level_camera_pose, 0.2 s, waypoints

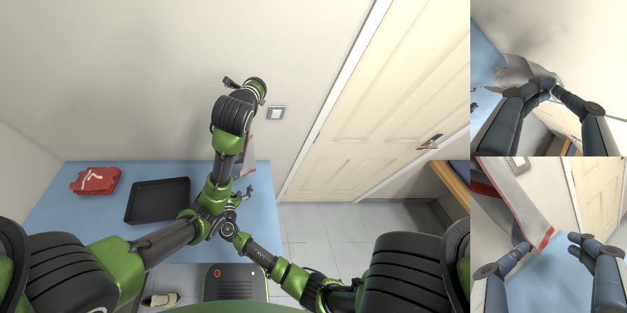R 36 744 380, 50 27 83, 76 34 -56, 59, tips 0 -39 145, 12 38 147, -12 38 147. L 53 355 491, 8 67 74, 56 -64 53, 0, tips 0 12 144, 12 -3 146, -12 -3 146. Base. Head 0 54. Camera 1820, 0 81 59, 100 0 0
R509686345550527583576534444059t500500500i500500500m500500500 L513589373508567574556436553000t500500500i500500500m500500500 B500500500 E500500

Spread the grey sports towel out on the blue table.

R500686339553519583578528444060 L516590373508567574556436553000t500473484i500521487m500521488
